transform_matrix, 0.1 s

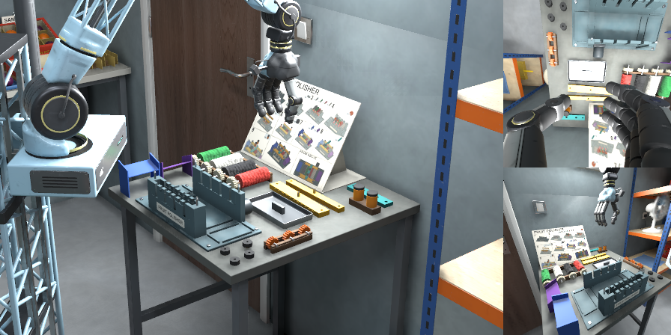R 583 362 316, 0 -1 -100, -65 76 0, 59, tips 0 -42 176, 30 40 178, 0 40 178, -30 40 178. Base. Camera 663 -1840 1104, -7 91 -40, 100 7 0
matrix: -0.763 -0.646 -0.001 0.583 -0.646 0.763 -0.006 0.362 0.005 -0.003 -1.000 0.316; gripper: 0.059; thumb: 0.000 -0.042 0.176; index: 0.030 0.040 0.178; middle: 0.000 0.040 0.178; ring: -0.030 0.040 0.178
base: 0.000 0.000 0.000

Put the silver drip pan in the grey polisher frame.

matrix: -0.763 -0.646 -0.001 0.583 -0.646 0.763 -0.006 0.362 0.005 -0.003 -1.000 0.290; gripper: 0.060; thumb: 0.000 -0.043 0.176; index: 0.030 0.041 0.178; middle: 0.000 0.041 0.178; ring: -0.030 0.041 0.178
